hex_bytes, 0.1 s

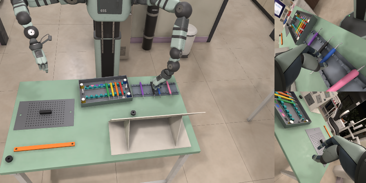R -412 907 875, 0 100 0, 46 0 -89, 13, tips 12 21 104, 12 58 106, 5 37 62, -8 33 55. L 238 1024 900, 24 97 3, 96 -24 16, 9, tips 13 -24 105, 13 -54 106, 5 -37 62, -8 -34 55. Base. Camera 1048, 8 77 64, 99 -11 0

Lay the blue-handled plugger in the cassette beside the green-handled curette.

800800800800800800D6F800800800800800800800800800800800800800800800800800800FDC8007E580080081C800800800800800800800800800800
